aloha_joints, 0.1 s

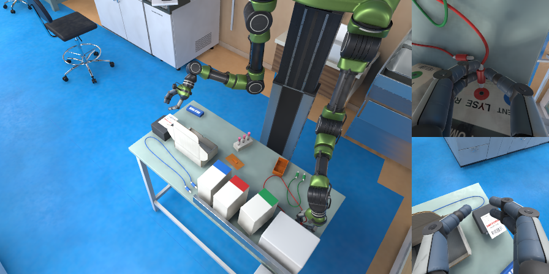R joints 59 -11 123 46 -86 53, 396 -538 1144, 53 -54 -65, -58 -80 18, 30, tips 0 -24 145, 12 23 146, -12 23 146. L joints 12 13 70 -20 -67 -114, 553 321 916, 0 -27 -96, 33 91 -26, 7, tips 0 14 144, 12 -9 146, -12 -10 147. Torso joints 841. Base. Camera 1249 206 2206, -55 -33 -77, -51 86 0
[0.213, 0.231, 1.224, -0.356, -1.169, -1.997, 0.05, 0.000, 0.014, 0.144, 0.012, -0.009, 0.146, -0.012, -0.010, 0.147, 1.025, -0.193, 2.153, 0.806, -1.507, 0.924, 0.23, 0.000, -0.024, 0.145, 0.012, 0.023, 0.146, -0.012, 0.023, 0.146, 0.841, 0.000, 0.000, 0.000]

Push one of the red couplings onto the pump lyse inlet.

[0.204, 0.263, 1.187, -0.364, -1.179, -1.979, 0.00, 0.000, -0.011, 0.131, 0.012, 0.012, 0.136, -0.012, 0.012, 0.136, 1.025, -0.193, 2.153, 0.806, -1.507, 0.924, 0.24, 0.000, -0.024, 0.145, 0.012, 0.023, 0.147, -0.012, 0.023, 0.147, 0.841, 0.000, 0.000, 0.000]
